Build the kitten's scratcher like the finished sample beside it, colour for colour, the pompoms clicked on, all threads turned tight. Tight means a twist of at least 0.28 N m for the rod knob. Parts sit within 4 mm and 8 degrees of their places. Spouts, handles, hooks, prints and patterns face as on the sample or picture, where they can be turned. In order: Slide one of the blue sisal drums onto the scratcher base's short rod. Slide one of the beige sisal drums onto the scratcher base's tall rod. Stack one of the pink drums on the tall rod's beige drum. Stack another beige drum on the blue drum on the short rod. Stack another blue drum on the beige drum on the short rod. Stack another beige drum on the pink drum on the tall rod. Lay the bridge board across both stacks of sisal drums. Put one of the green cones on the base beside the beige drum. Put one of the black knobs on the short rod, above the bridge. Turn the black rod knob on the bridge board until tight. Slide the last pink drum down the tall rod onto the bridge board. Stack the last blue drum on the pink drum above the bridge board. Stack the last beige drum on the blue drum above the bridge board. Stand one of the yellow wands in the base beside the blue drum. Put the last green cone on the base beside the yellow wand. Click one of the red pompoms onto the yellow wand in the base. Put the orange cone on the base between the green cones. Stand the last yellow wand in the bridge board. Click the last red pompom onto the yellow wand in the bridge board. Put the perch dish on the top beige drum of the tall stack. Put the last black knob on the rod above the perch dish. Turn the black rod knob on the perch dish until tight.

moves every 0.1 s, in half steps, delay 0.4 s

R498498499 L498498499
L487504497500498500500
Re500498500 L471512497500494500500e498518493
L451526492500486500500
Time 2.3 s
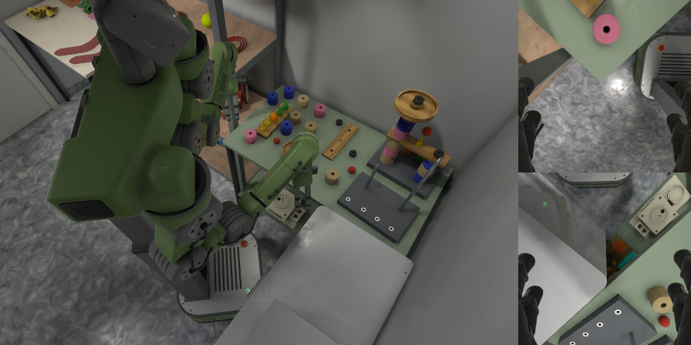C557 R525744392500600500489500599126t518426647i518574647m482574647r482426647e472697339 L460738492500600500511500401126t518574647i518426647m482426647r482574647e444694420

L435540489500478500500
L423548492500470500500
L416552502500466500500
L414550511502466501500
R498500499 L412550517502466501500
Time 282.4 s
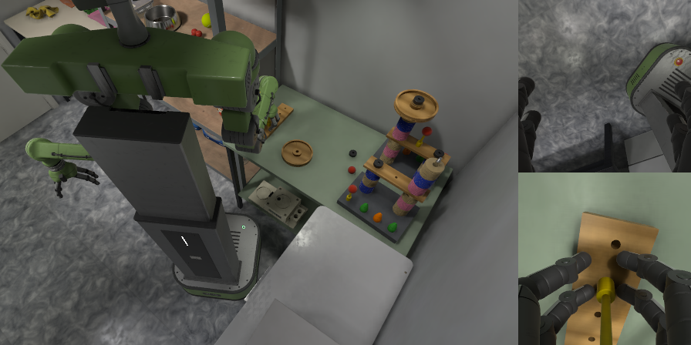C557 R497790509500600500408500540022t519481646i518519646m482519646r482482647e481724434 L299774416500600500591500541126t518574647i518426647m482426647r482574647e374724423

R500498497t500504500i500495500
R500478497t500504500i500495500
R504454495500502500500t500504500i500495500m500499500
R523436480500512500500t500504500i500496500
R545430460500522500500t500504500
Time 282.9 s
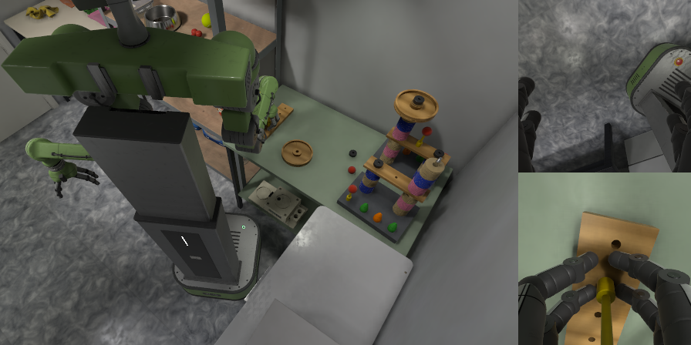C557 R498790509501600500408500540007t519488646i518511647m482518647r482484646e481724434 L299774416500600500591500541126t518574647i518426647m482426647r482574647e374724423

R562432445499528502500t500502499i500495498m500494498r500504499
R572436438499530502500t500502498i500495497r500505499
R576440433499532502500
R577442432498532499500
R578446433498532499500i500496498
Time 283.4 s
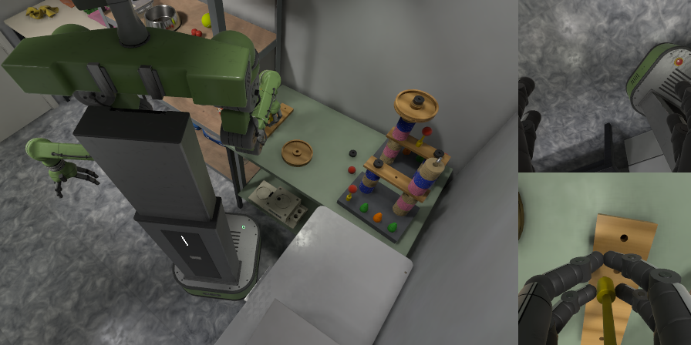C557 R502779505501600501412500547000t519493647i518506647m482518647r482484646e481724431 L299774416500600500591500541126t518574647i518426647m482426647r482574647e374724423

R580448431498532499500
R581450430497532500500r500504498
R581452427497532500500
R581454427498532499500
R581456427498532499500
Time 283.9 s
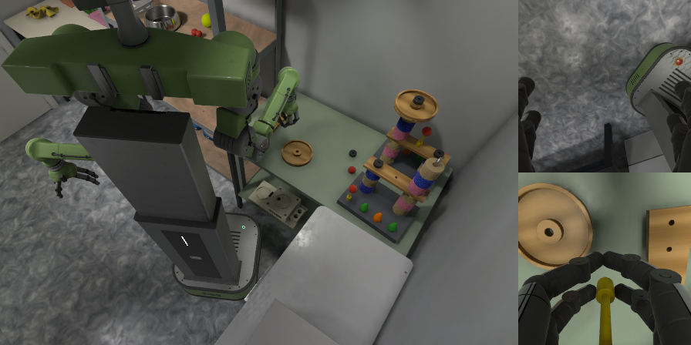C557 R520764489500600501428499569000t519492646i518505646m482516646r482485647e483722425 L299774415500600500591500541126t518574647i518426647m482426647r482574647e374724423

R584456427498532499500r500504499
R584458427497532500500
R584462427497532500500
R582464426498530499500
R582464426498530499500
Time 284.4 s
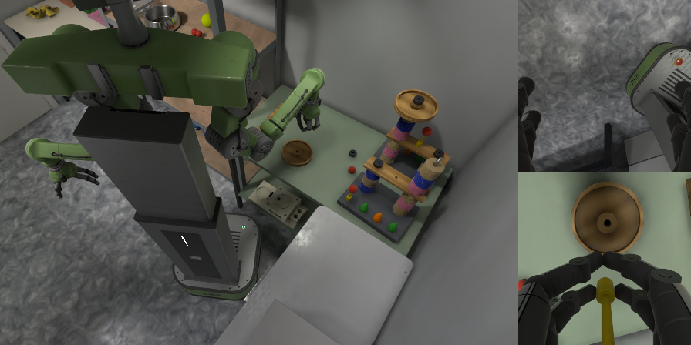C557 R541751471500600501450499586000t519492646i518505646m482516646r482485646e487716423 L299774415500600500591500541126t518574647i518426647m482426647r482574647e374724423

R582466426500532500500
R584468427500532500500
R584470427498530499500
R585472425498530499500t500502499
R583476424500532497500
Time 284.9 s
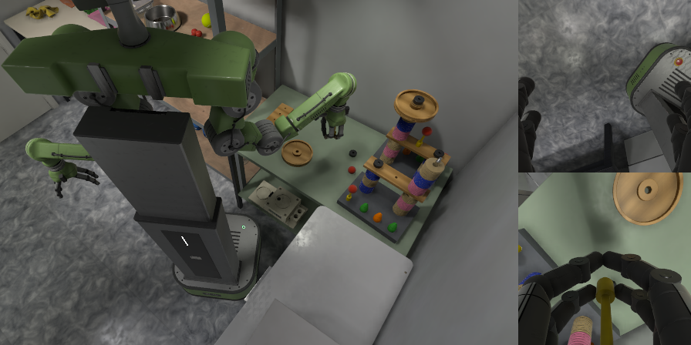C557 R562742453500600500475500597000t519492646i518505646m482516646r482484646e497707422 L299774415500600500591500541126t518574647i518426647m482426647r482574647e374724423

R583478424500532497500
R585482425498532499500
R585486425498530499500
R583492424498530499500
R581504427500530497500t500502499
